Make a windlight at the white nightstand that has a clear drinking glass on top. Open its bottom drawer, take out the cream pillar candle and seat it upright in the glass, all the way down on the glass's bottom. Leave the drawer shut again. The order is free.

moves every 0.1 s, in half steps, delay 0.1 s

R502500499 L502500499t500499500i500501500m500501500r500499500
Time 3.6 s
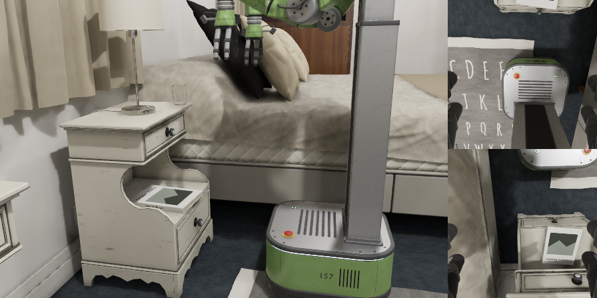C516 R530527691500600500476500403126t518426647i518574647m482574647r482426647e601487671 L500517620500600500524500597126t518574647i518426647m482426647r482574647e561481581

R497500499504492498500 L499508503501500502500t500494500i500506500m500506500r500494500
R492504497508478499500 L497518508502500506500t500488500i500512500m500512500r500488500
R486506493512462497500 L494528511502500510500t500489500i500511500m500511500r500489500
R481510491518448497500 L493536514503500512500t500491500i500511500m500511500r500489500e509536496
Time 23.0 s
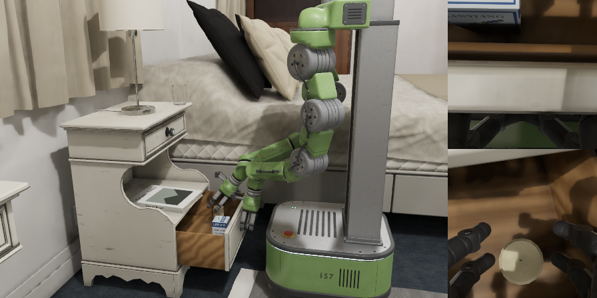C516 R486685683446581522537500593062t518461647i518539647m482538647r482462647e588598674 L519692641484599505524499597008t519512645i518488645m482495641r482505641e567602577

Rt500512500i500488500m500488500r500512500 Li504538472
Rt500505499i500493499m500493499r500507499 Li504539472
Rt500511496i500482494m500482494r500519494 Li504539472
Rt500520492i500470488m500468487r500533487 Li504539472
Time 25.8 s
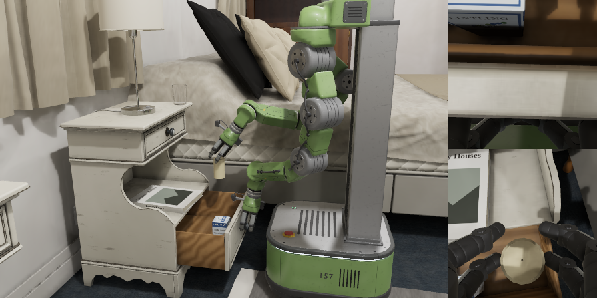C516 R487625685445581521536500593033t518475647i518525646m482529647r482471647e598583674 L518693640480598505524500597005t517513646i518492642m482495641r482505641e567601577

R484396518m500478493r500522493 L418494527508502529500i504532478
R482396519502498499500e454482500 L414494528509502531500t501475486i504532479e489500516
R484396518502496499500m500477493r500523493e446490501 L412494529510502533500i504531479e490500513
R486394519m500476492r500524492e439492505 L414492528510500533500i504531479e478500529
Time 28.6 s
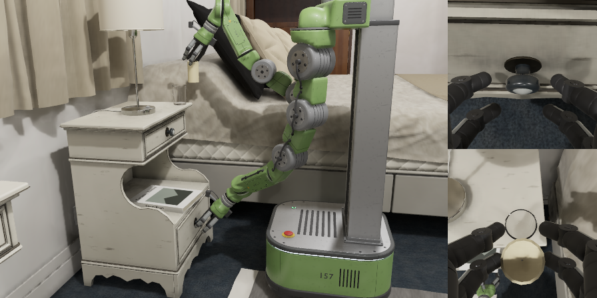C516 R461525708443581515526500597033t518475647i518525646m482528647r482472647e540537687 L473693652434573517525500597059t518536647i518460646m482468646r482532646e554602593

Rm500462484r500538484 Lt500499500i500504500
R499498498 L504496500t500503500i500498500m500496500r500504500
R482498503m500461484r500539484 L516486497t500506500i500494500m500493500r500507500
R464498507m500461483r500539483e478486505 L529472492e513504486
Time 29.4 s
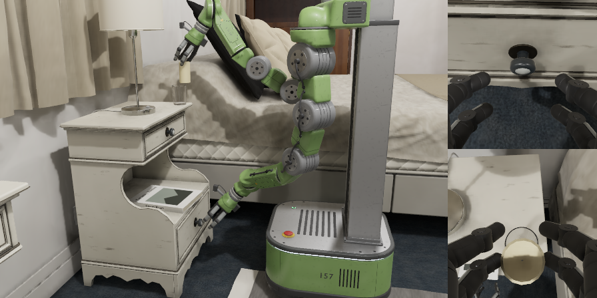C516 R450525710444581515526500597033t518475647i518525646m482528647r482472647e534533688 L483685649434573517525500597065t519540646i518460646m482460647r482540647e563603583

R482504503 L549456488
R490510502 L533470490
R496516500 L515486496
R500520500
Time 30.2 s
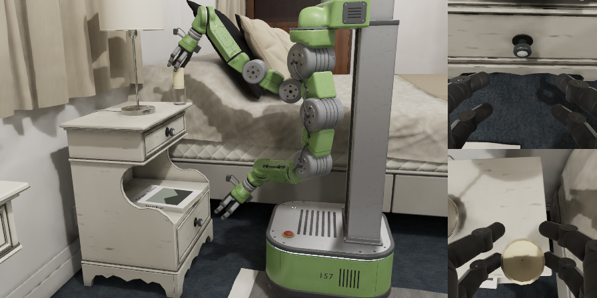C516 R445533712443581515526500597033t518475647i518525646m482528647r482472647e531538689 L494675647434573517525500597065t519540646i518460646m482460647r482540647e569602572

R502544499
R501542497
R502534499
R502526499
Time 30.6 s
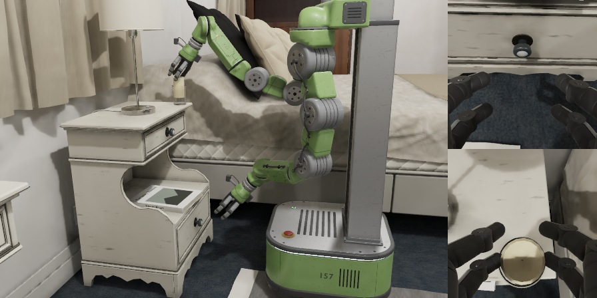C516 R445543712443581515526500597033t518475647i518525646m482528647r482472647e533546688 L494675647434573517525500597065t519540646i518460646m482460647r482540647e569602572

R502520499
R502514499
R502510499
hold
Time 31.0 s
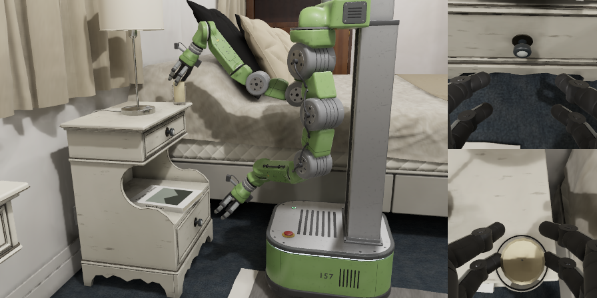C516 R445546712443581515526500597033t518475647i518525646m482528647r482472647e534549688 L494675647434573517525500597065t519540646i518460646m482460647r482540647e569602572

hold
R499506498t500498500i500502500m500463484r500538484
R499502498t500496500i500503500m500464484r500537484
R502500499t500491500i500509500m500469487r500531487
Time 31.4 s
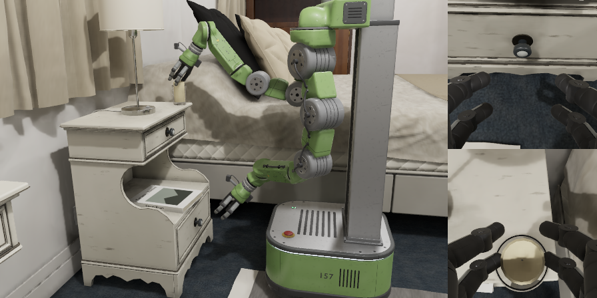C516 R445546712443581516526499597035t518474647i518526647m482528647r482471647e534549688 L494675647434573517525500597065t519540646i518460646m482460647r482540647e569602572

Rt500488500i500513500m500475489r500525489
Rm500477490r500523490
Rm500479491r500522491
Rt500498500m500480493r500520492
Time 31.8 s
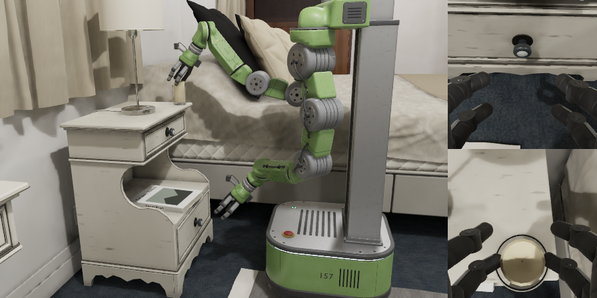C516 R445547712443581515526500597059t518462647i518538647m482529645r482471645e534549688 L494675647434573517525500597065t519540646i518460646m482460647r482540647e569602572

Rm500482494r500518493
Rm500484495r500517494
Rm500486496r500515496
Rm500487497r500513497
Rm500489497r500511497
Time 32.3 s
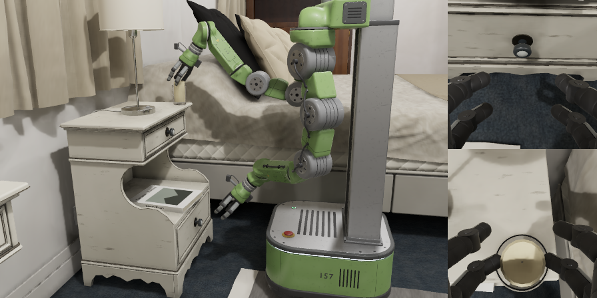C516 R445547712443581515526500597062t518461647i518539647m482529645r482471645e534549688 L494675647434573517525500597065t519540646i518460646m482460647r482540647e569602572

Rm500491498r500510498
Rm500493499r500508499
Rm500495499r500506499
Rm500496500r500505500
Rm500498500r500503500
Rm500500501r500502500
Rm500501500r500500501
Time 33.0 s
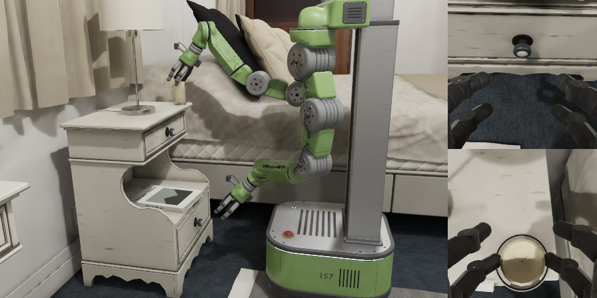C516 R445547712443581515526500597062t518461647i518539647m482530645r482470646e534549688 L494675647434573517525500597065t519540646i518460646m482460647r482540647e569602572

Rm500503501r500498501
Rm500504501r500497501
Rm500505501r500495500
Rm500505500r500494500
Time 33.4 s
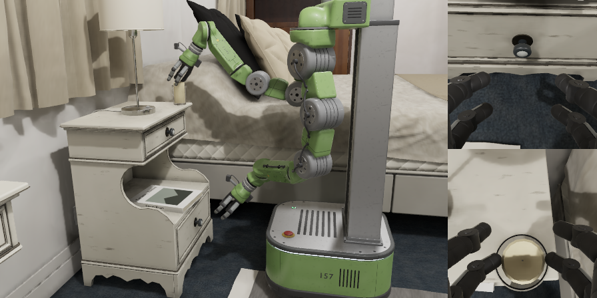C516 R445547712443581515526500597062t518461647i518539647m482533646r482469646e534549688 L494675647434573517525500597065t519540646i518460646m482460647r482540647e569602572

Rm500504500r500493500
Rm500503500r500493501
Rr500494501
Rr500498500
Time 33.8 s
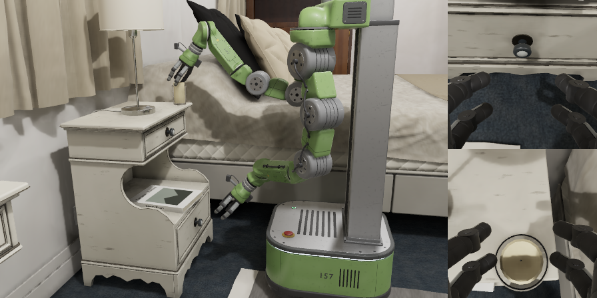C516 R445547712443581515526500597062t518461647i518539647m482538647r482463646e534549688 L494675647434573517525500597065t519540646i518460646m482460647r482540647e569602572

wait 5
R501496497
hold
R502498499
hold
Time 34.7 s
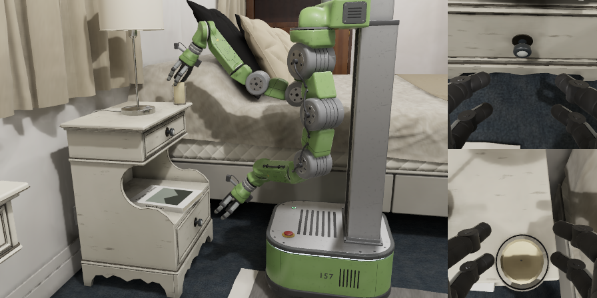C516 R445547711443581515526500597062t518461647i518539647m482539647r482461647e534549688 L494675647434573517525500597065t519540646i518460646m482460647r482540647e569602572

R502496499
R504478498
R509458496
R531444491502500504500
R555442485502500506500
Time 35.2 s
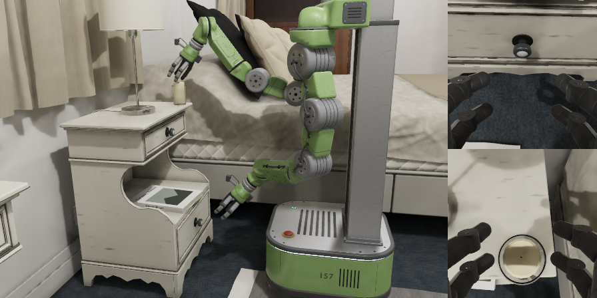C516 R446541711443581515526500597062t518461647i518539647m482539647r482461647e534546688 L494675647434573517525500597065t519540646i518460646m482460647r482540647e569602572

R580454479502500510500
R598470475504500514500
R604478475504500514500e563544484 Le500498500
R597482473503500512500e549542488 Le500496500
